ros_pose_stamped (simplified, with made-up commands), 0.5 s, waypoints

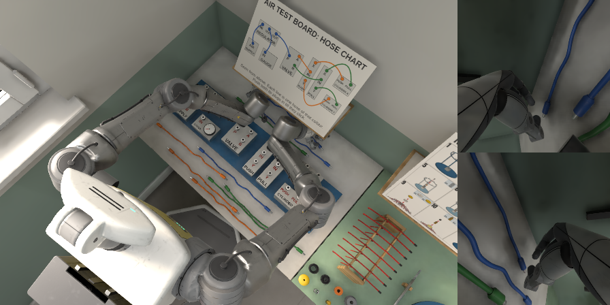R 714 -252 752, -11 -62 -78, 98 -19 0, 5, tips 17 35 121, 19 66 122, 7 47 79, -11 44 70. L 781 117 752, 12 63 -77, -98 19 0, 11, tips 16 -31 122, 18 -70 123, 7 -47 80, -11 -44 71. Base. Camera 182 -265 2036, 22 23 -95, 56 -83 -7
right_pose: {position: {x: 0.7136, y: -0.2523, z: 0.7517}, orientation: {x: 0.727, y: 0.600, z: -0.255, w: 0.214}}
right_gripper: {position: 0.0052}
right_thumb: {thumb_x: 0.0172, thumb_y: 0.0351, thumb_z: 0.1215}
right_index: {index_x: 0.0186, index_y: 0.0663, index_z: 0.1223}
right_middle: {middle_x: 0.0069, middle_y: 0.0468, middle_z: 0.0786}
right_ring: {ring_x: -0.0107, ring_y: 0.0435, ring_z: 0.0703}
left_pose: {position: {x: 0.7808, y: 0.1173, z: 0.7523}, orientation: {x: -0.600, y: 0.724, z: 0.218, w: 0.261}}
left_gripper: {position: 0.0114}
left_thumb: {thumb_x: 0.0164, thumb_y: -0.0307, thumb_z: 0.1221}
left_index: {index_x: 0.0180, index_y: -0.0699, index_z: 0.1235}
left_middle: {middle_x: 0.0069, middle_y: -0.0467, middle_z: 0.0800}
left_ring: {ring_x: -0.0108, ring_y: -0.0436, ring_z: 0.0710}
base: {forward: 0.0000, left: 0.0000, turn_left: 0.000}

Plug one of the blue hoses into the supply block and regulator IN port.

right_pose: {position: {x: 0.7139, y: -0.2519, z: 0.7438}, orientation: {x: 0.727, y: 0.600, z: -0.255, w: 0.213}}
right_gripper: {position: 0.0108}
right_thumb: {thumb_x: 0.0169, thumb_y: 0.0314, thumb_z: 0.1228}
right_index: {index_x: 0.0183, index_y: 0.0702, index_z: 0.1239}
right_middle: {middle_x: 0.0069, middle_y: 0.0466, middle_z: 0.0803}
right_ring: {ring_x: -0.0107, ring_y: 0.0433, ring_z: 0.0719}
left_pose: {position: {x: 0.7811, y: 0.1163, z: 0.7444}, orientation: {x: -0.600, y: 0.724, z: 0.217, w: 0.260}}
left_gripper: {position: 0.0111}
left_thumb: {thumb_x: 0.0163, thumb_y: -0.0311, thumb_z: 0.1221}
left_index: {index_x: 0.0177, index_y: -0.0701, index_z: 0.1237}
left_middle: {middle_x: 0.0069, middle_y: -0.0465, middle_z: 0.0799}
left_ring: {ring_x: -0.0108, ring_y: -0.0436, ring_z: 0.0711}
base: {forward: 0.0000, left: -0.0001, turn_left: 0.000}
